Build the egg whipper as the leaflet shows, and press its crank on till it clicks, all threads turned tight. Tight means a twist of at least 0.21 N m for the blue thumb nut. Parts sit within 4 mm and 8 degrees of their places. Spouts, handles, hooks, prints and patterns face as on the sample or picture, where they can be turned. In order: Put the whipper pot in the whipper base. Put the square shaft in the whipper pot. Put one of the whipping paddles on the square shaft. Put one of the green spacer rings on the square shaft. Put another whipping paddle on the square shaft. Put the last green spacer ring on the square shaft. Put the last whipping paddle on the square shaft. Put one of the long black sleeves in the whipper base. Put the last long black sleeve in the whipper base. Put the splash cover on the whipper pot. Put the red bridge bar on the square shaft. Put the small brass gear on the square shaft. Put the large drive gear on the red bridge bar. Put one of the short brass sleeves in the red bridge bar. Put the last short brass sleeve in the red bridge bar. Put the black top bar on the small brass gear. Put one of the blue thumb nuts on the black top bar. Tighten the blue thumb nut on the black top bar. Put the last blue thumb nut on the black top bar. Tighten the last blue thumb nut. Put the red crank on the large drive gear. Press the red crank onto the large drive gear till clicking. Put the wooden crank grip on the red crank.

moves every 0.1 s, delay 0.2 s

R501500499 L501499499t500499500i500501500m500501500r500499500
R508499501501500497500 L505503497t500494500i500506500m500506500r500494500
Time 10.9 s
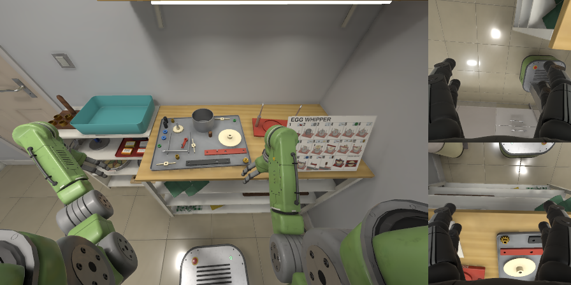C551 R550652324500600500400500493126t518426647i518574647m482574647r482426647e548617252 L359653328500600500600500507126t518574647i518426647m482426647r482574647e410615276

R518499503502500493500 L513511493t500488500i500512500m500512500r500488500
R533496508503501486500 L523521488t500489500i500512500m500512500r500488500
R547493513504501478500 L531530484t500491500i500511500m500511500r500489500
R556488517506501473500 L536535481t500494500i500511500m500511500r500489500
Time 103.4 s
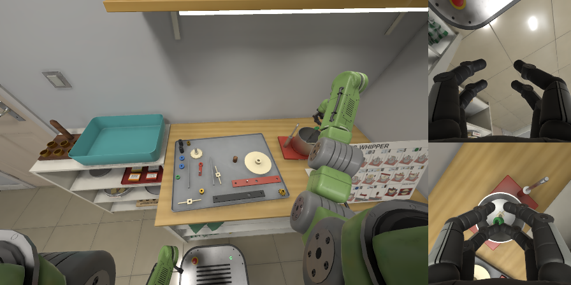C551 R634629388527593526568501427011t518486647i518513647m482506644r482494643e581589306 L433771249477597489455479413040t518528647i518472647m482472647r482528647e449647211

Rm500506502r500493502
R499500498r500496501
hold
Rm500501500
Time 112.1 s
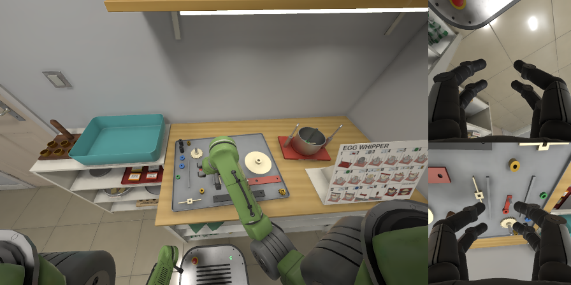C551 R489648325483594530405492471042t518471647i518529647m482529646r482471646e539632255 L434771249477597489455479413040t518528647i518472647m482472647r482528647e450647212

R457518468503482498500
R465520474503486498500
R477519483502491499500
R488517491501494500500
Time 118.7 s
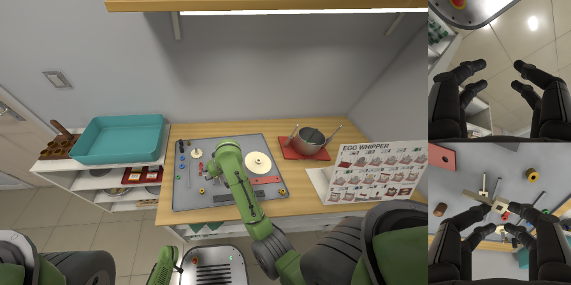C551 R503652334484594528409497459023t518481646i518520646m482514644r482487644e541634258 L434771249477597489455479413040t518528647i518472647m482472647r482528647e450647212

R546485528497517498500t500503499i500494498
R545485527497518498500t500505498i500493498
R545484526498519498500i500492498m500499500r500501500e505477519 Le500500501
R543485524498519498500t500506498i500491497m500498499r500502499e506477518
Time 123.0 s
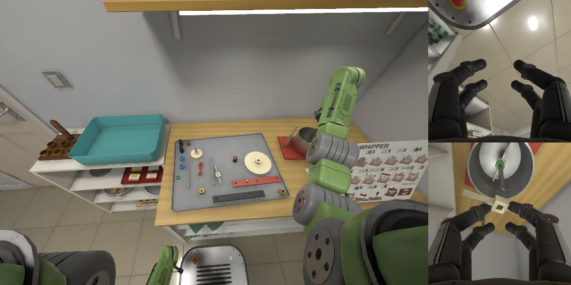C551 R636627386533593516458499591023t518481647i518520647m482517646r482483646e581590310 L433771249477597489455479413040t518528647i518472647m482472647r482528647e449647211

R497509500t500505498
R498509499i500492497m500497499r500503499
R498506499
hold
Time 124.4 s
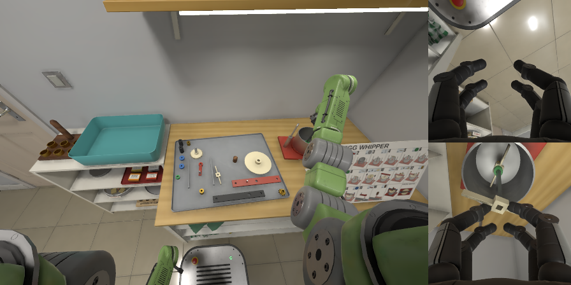C551 R635634387533593517457499590023t518481647i518519647m482513645r482487645e580594310 L433771249477597489455479413040t518528647i518472647m482472647r482528647e449647211

hold
R499499499
R499503499
R499505499
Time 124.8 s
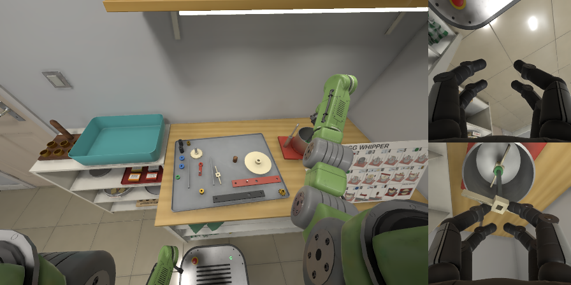C551 R635634387533593517457499590023t518481647i518519647m482513645r482487645e580593310 L433771249477597489455479413040t518528647i518472647m482472647r482528647e449647211

hold
R499501499
hold
hold
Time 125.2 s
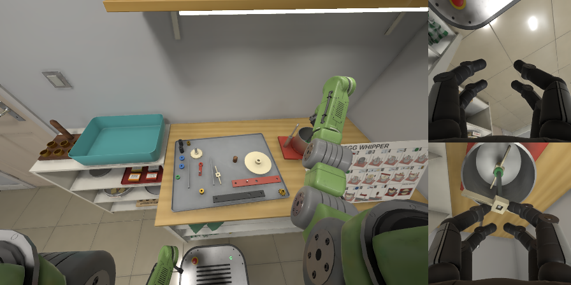C551 R635635387533593517457499590023t518481647i518519647m482513645r482487645e580594309 L433771249477597489455479413040t518528647i518472647m482472647r482528647e449647211

R499507499
R499517499
R499527498
R499530499
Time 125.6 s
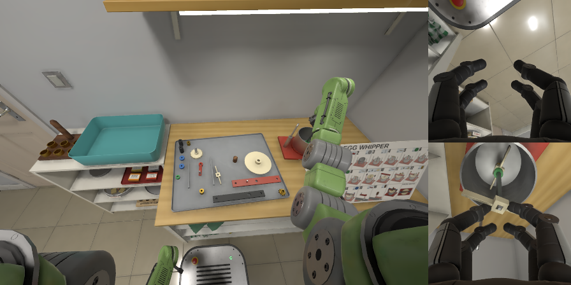C551 R635639387533593517457499590023t518481647i518519647m482513645r482487645e580596309 L433771249477597489455479413040t518528647i518472647m482472647r482528647e449647211

R499534498
R499531499
R499524498
R499513498
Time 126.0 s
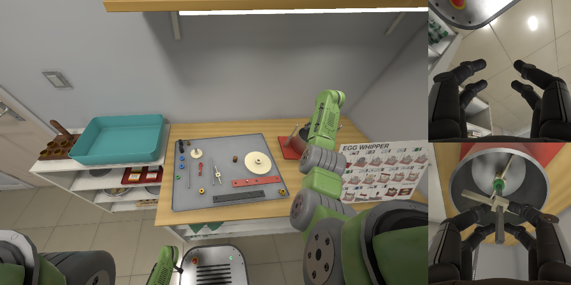C551 R635653387533593516457499590023t518481647i518519647m482513645r482487645e580602308 L433771249477597489455479413040t518528647i518472647m482472647r482528647e449647211

R499493499e500501500
R499475499e501494502
R499464500e502487503
R499463499500501500500e502485504
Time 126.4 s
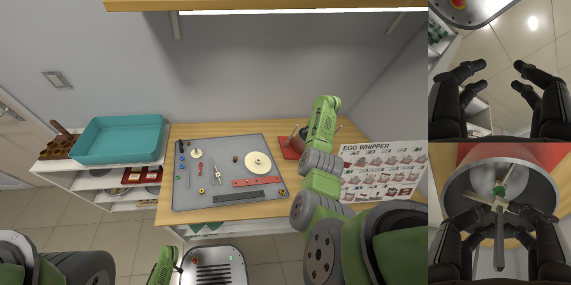C551 R635652387533593517457499590023t518481647i518519647m482513645r482487645e579602308 L433770249477597489455479413040t518528647i518472647m482472647r482528647e449647211

R499464499
R499469499
R499491499500500501500
R499515499
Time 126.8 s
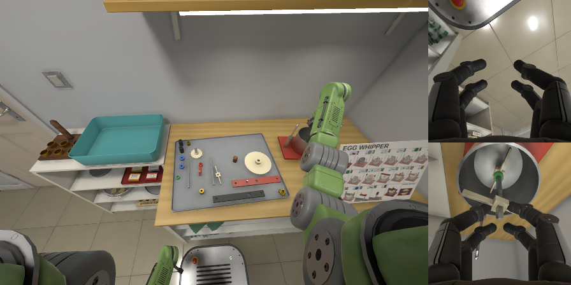C551 R635638387533593517457499590023t518481647i518519647m482513645r482487645e580597309 L433771249477597489455479413040t518528647i518472647m482472647r482528647e449647212

R499530499
R499533499
R499533498
R499532498
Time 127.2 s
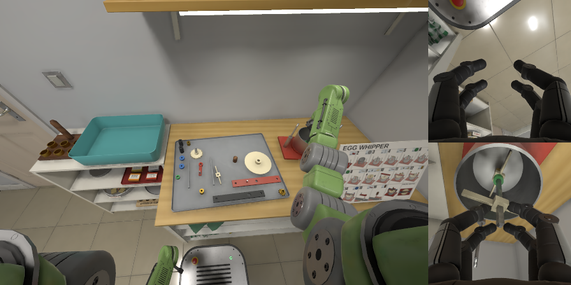C551 R635648387532593516457499590023t518481647i518519647m482513645r482487645e580600309 L433771249477597489455479413040t518528647i518472647m482472647r482528647e449647211

R499524498
R499516499t500504499i500495499
R499508499t500501500i500498500
Rt500499500i500501500m500501500r500499500
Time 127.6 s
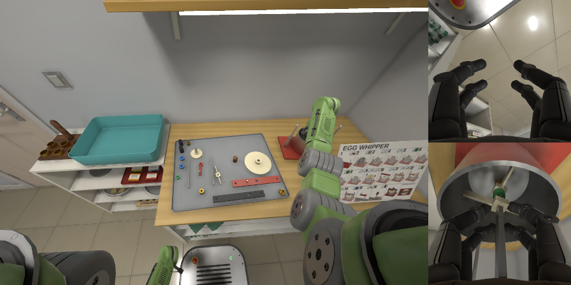C551 R635659387532593516457499590023t518481647i518519647m482513645r482487645e580604308 L433771249477597489455479413040t518528647i518472647m482472647r482528647e449647211

Rt500499500i500501500m500502500r500498500
Rt500498500i500502500m500503500r500497500
Rt500497500i500503500m500503500r500497500
Rt500494500i500506500m500507501r500492501
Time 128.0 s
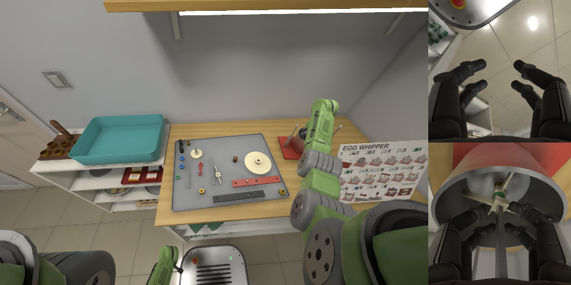C551 R635660387532593517457499590026t518479647i518521647m482515645r482486645e580605308 L433771249477597489455479413040t518528647i518472647m482472647r482528647e449647211

Rt500496499i500504499m500508501r500492501
Rm500507501r500492501
Rm500505501r500495501
hold
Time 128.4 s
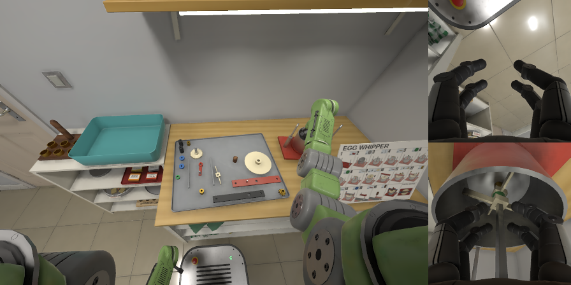C551 R635660387532593517457499590035t518474647i518526646m482522646r482478646e580604308 L433771249477597489455479413040t518528647i518472647m482472647r482528647e449647211

hold
hold
Rm500501500
Rr500499500
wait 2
R499487499t500501500i500499500m500498500r500502500
R499473499500498500500t500504499i500494499m500493499r500507499
R499456499499495499500t500501500i500499500m500499500r500501500
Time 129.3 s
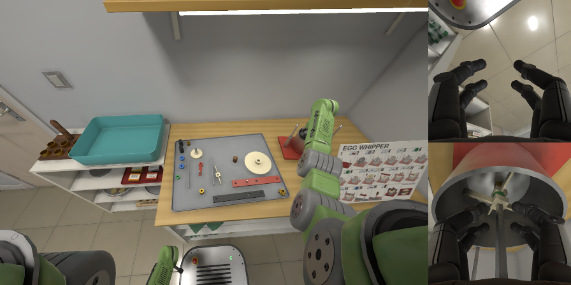C551 R635660387532593517457499590036t518474646i518526646m482525646r482475646e580604308 L433771249477597489455479413040t518528647i518472647m482472647r482528647e449647211

R499445498499493498500t500504499i500494499m500495499r500505499
R497436498499491498500t500499501i500501501m500502501r500498501
R493437496498489499500
R478447493497488499500m500503501r500497501
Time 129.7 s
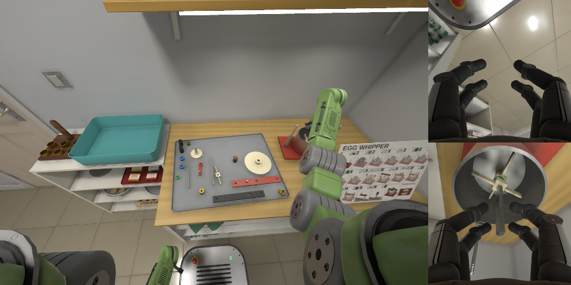C551 R635641387533593519451500587029t518477646i518522646m482521646r482479646e580597308 L433771249477597489455479413040t518528647i518472647m482472647r482528647e449647211

R461460489497486499500
R446479485496484499500e475512489
R439493483495482499500e472519485
R437506482494480499500e471521483
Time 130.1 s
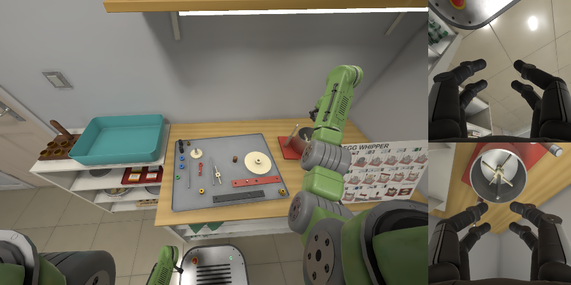C551 R624621384531593522435504576032t518476647i518523647m482523647r482477647e574596305 L433771249477597489455479413040t518528647i518472647m482472647r482528647e449647211

R438511483494477499500e472520482
R439515483493474500500e474519482
R439516483492472500500e476516482
R439516483492470500500e477514482
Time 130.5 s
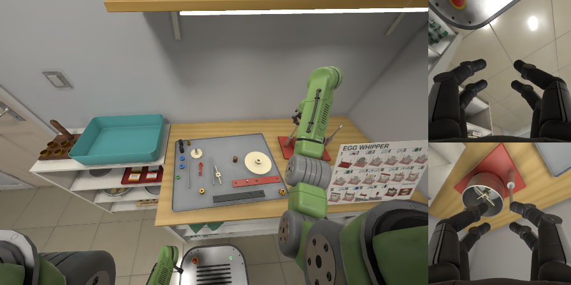C551 R599623377526593524416510553032t518476647i518523647m482524647r482476647e562605298 L433771249477597489455479413040t518528647i518472647m482472647r482528647e450647212

R438516483492468501500e478510482
R438516483492466501500e480504479 Le500499501
R439516483493465501500e481501480
R439516483493464502500e483501481 Le500499500
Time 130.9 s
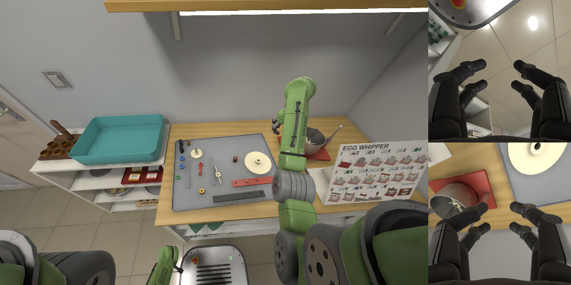C551 R574630371517596523402514511032t518476647i518523647m482524647r482476647e553610289 L433771249477597489455479413040t518528647i518472647m482472647r482528647e450647212

R439516483494463502500e484502484
R439517483495463502500e485505486
R439516483496464503500
R439516483496465503500
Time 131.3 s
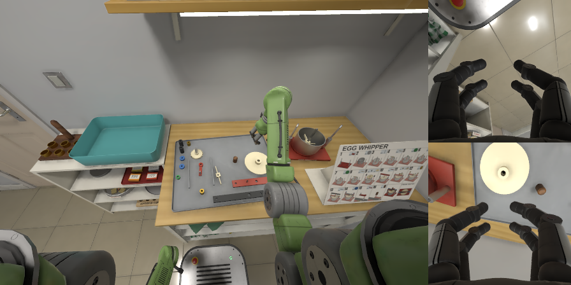C551 R549637364504598521409513460032t518476647i518523647m482524647r482476647e546612282 L434771249477597489455479413040t518528647i518472647m482472647r482528647e450647213

R440516483497466503500
R440516483498468503500
R440515483498470504500
R440515483498473504500
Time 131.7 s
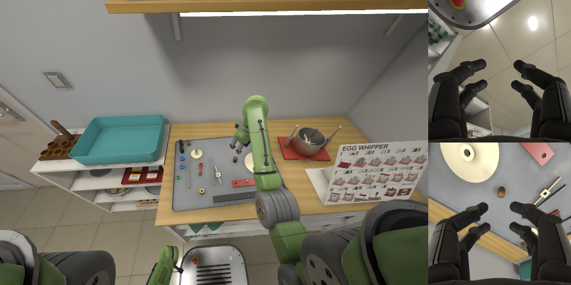C551 R524643357492599515439508421032t518476647i518523647m482524647r482476647e540615279 L434771249477597489455479413040t518528647i518472647m482472647r482528647e450647212

R440515484499475504500
R440515484499478503500
R440514484499480503500
R440514483499483503500
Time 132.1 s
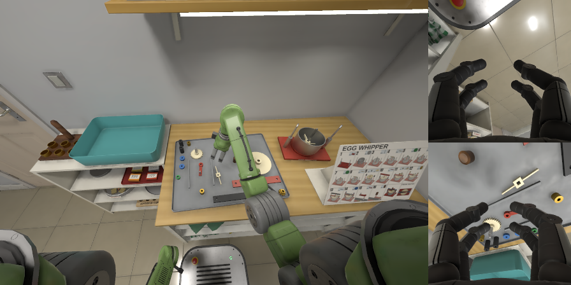C551 R498650350484598508473504404032t518476647i518523647m482524647r482476647e533618279 L434771249477597489455479413040t518528647i518472647m482472647r482528647e450647212

R440515483499485502500
R440515483499487502500e474505505
R441514484499489501500e472504507 Le500503497
R447513485499491501500
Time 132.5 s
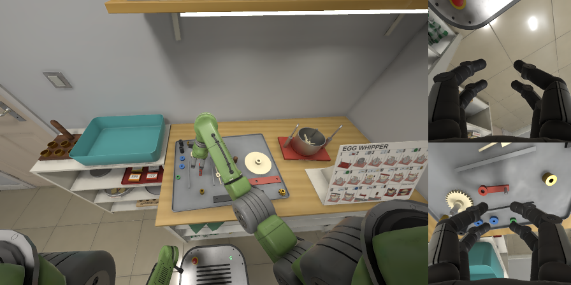C551 R473656344480598502497502400032t518476647i518523647m482524647r482476647e523619281 L434771249477597489455479413040t518528647i518472647m482472647r482528647e450648212

R454510488500493501500
R466508490500495501500
R478505493500497501500
R490502497
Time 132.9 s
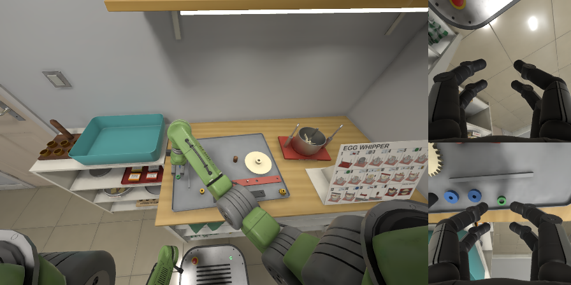C551 R452660338480598498510500401032t518476647i518523647m482524647r482476647e513617283 L434771249477597489455479413040t518528647i518472647m482472647r482528647e450647212

hold
R501499499
R501499499
hold
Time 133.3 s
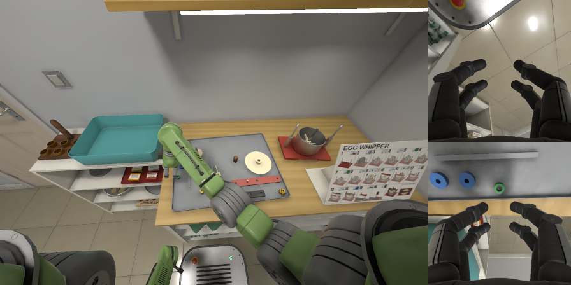C551 R447661337480598498512500401032t518476647i518523647m482524647r482476647e512617283 L434771249477597489455479413040t518528647i518472647m482472647r482528647e450647212

hold
R502499499
R503499499
hold
R502500499500499500500
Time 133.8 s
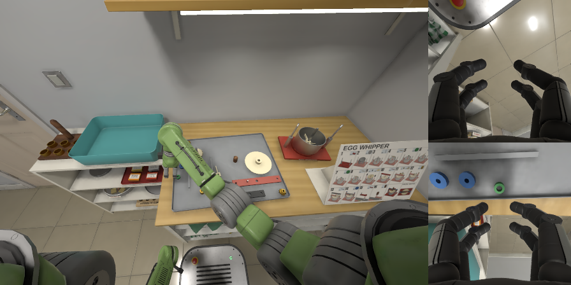C551 R448661337479598498512500401032t518476647i518523647m482524647r482476647e512617283 L434771249477597489455479413040t518528647i518472647m482472647r482528647e450647212

hold
R501499499500500500500
R501502499
R501509499
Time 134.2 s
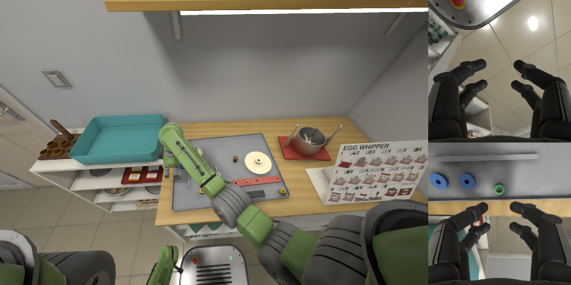C551 R448661337479598497513500401032t518476647i518523647m482524647r482476647e512617283 L434771249477597489455479413040t518528647i518472647m482472647r482528647e450647212

R501513499
R501513499
R501515499
R501523499
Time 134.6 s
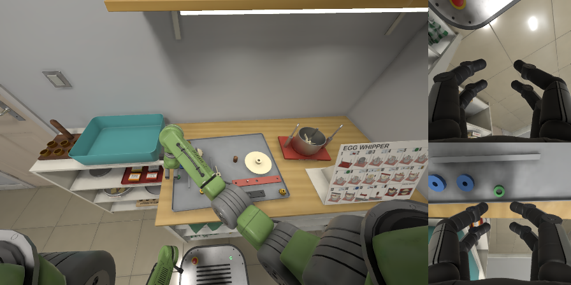C551 R448665337479598497512500401032t518476647i518523647m482524647r482476647e512619283 L434771249477597489455479413040t518528647i518472647m482472647r482528647e450647212

R501524499
R501518499
R501511499
R501508499
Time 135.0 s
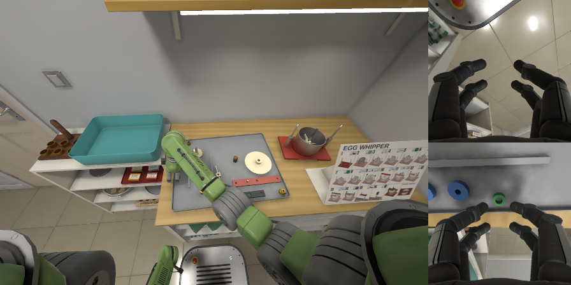C551 R448674337480598497512500401032t518476647i518523647m482524647r482476647e513622282 L434771249477597489455479413040t518528647i518472647m482472647r482528647e450647212

R501505499
hold
hold
hold
